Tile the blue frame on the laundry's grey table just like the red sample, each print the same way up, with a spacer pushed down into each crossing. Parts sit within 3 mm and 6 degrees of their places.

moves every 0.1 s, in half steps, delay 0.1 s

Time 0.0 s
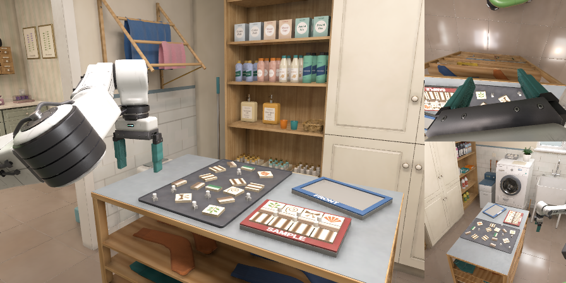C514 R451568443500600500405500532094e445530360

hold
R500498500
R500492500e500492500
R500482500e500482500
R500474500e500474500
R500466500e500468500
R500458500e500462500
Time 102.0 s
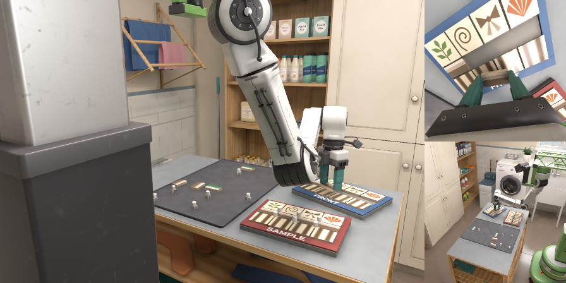C514 R604607503500600499546499411055e554562436

R567516501503466500500
R540522500501480498500
R516518502
hold
hold
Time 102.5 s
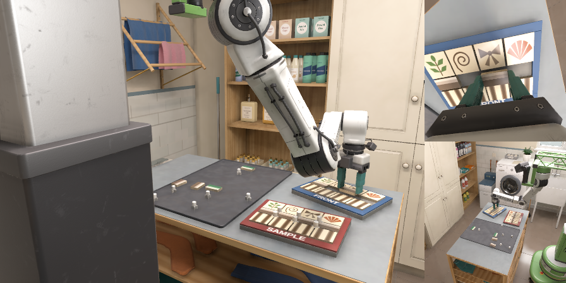C514 R614610503500600500560500420055e561558437

hold
hold
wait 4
R500502500
R500504500
R500508500500498500500
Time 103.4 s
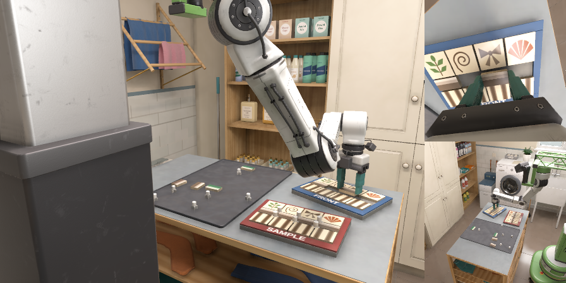C514 R614611503500600500560500420055e560559437

R500508500
R500508500
R500508500
R498508499
R498508499
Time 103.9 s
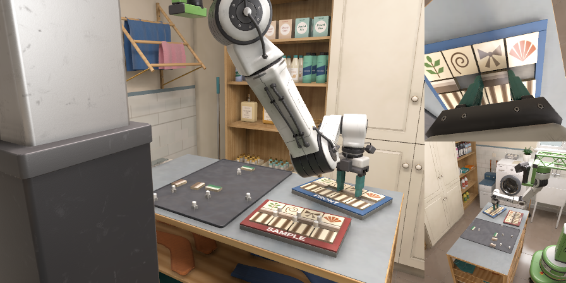C514 R614613503500600500561500421055e560559437

R500506500500500500510
R500502500500500500506
hold
hold
hold
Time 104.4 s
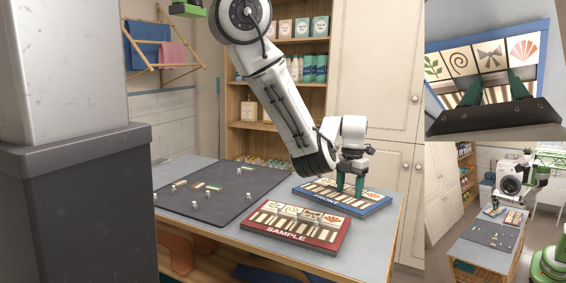C514 R614614503500600500561500421061e560559437

hold
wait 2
R500488500
R497476500500502500506
R475468506500508500500
R446468512500516500500
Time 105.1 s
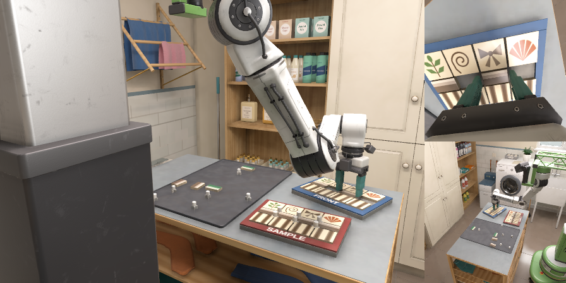C514 R613611503500600500560500420061e559559437

R410478523500524500500
R387490527500530500500
R370498530500532500500
R366500532500534500500
R366500532499534502500
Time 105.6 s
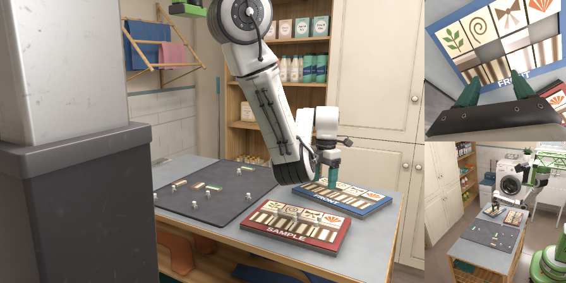C514 R586607510500600500538500408067e542567438

R366500532499534502500
R366500532500534500500
R365500533500534500500
R366500532502534501500
R366500532502534501500
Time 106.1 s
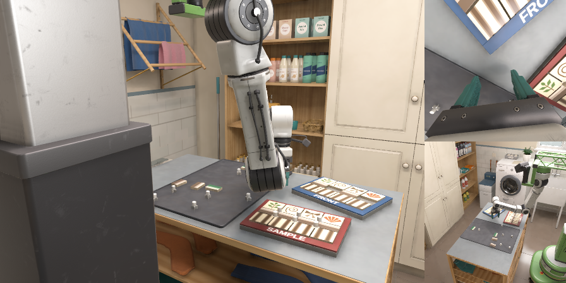C514 R551607519501600500508500400067e529570440

R364500531500534500500
R366500532499534502500
R366500532500534503500e498492533
R368500533502534501500
R370500530500534500500
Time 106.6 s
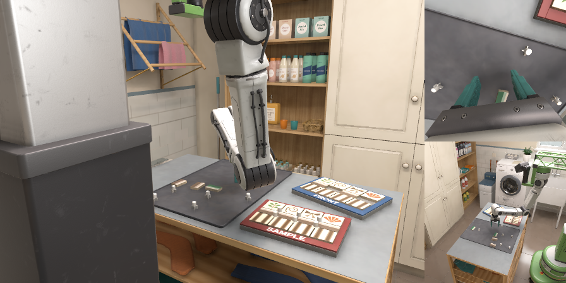C514 R515607528500600500477500403067e525568448

R373500529502532501500
R388502529502528501500
R406506525500524503500
R435516516500516503500
R463524510502510501500
